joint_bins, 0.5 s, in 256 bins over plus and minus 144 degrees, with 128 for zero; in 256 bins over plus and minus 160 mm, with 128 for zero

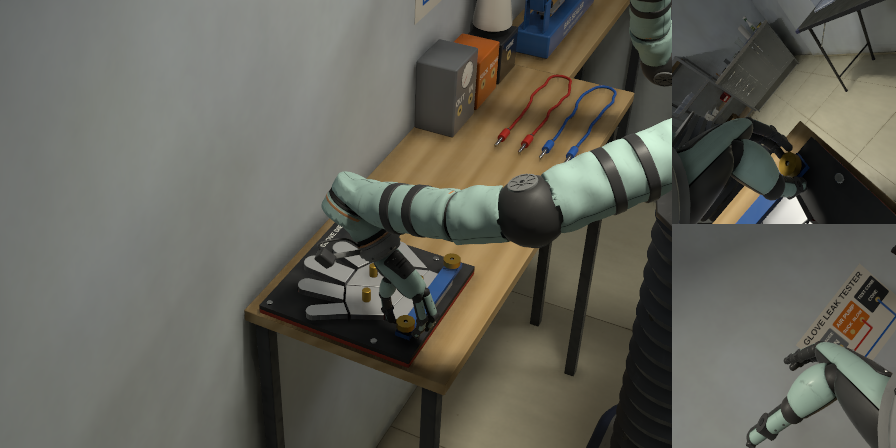R joints 44 15 -14 138 26 -91 148, 481 -73 481, 59 79 17, 81 -59 -5, 81, tips 13 -10 103, 18 89 104, 3 89 105. L joints 57 57 -63 58 141 -140 -119, 439 432 47, -1 0 -100, 100 -8 -1, 35, tips 12 -15 105, 20 -63 105, 5 -63 105. Torso joints 281. Base. Camera -44 1471 1096, 40 -69 -60, -87 -49 -2

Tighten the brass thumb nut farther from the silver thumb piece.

128 128 128 128 128 128 128 255 128 128 128 128 128 128 128 128 128 123 133 132 124 139 149 151 113 128 128 128 128 128 128 128 128 128 128 128 128 128
